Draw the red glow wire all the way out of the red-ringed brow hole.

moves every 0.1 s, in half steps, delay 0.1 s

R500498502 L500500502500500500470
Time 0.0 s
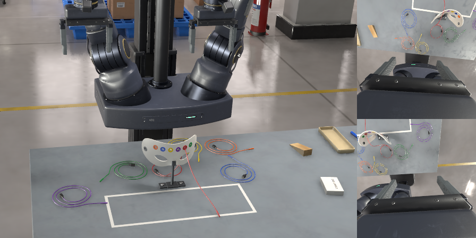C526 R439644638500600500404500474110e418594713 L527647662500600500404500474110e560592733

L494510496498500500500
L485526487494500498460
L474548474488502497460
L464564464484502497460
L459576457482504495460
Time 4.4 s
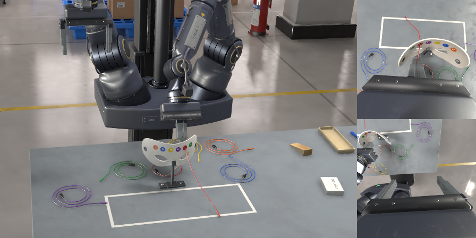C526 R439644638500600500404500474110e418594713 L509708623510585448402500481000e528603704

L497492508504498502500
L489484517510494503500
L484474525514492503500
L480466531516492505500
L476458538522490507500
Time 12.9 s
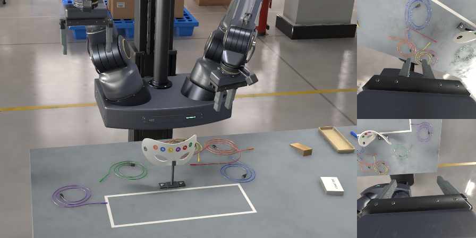C526 R439644638500600500404500474110e418594713 L538689654490598517415500448030e563599713

hold
hold
hold
hold
hold
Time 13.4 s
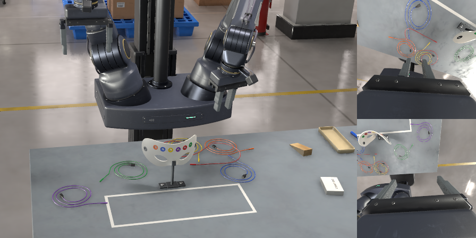C526 R439644638500600500404500474110e418594713 L538689654490598517415500448030e563599713

hold
hold
hold
hold
hold
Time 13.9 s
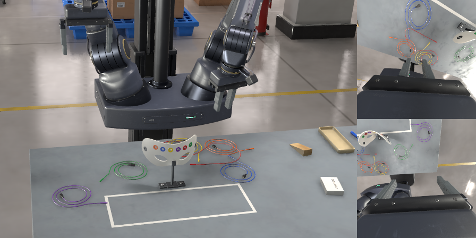C526 R439644638500600500404500474110e418594713 L538689654490598517415500448030e563599713

hold
hold
hold
hold
hold
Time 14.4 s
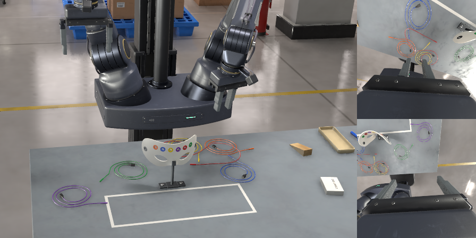C526 R439644638500600500404500474110e418594713 L538689654490598517415500448030e563599713

done
